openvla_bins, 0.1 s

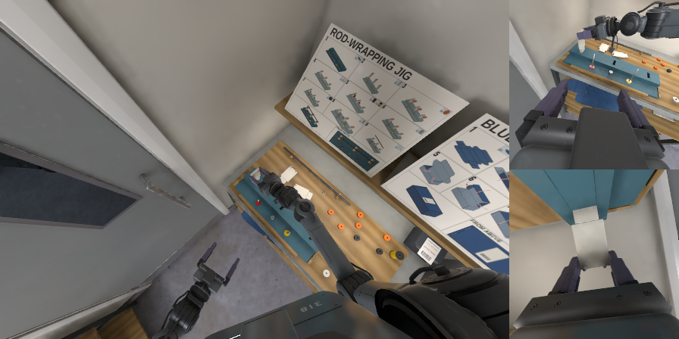R 9 23 870, -62 -45 65, -73 64 -25, 53. L -111 320 686, 47 -57 68, 86 48 -18, 94. Base. Camera 956, 0 -36 -93

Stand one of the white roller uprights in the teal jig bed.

130 131 128 133 124 129 114 128 128 128 128 128 128 255 128 128 128
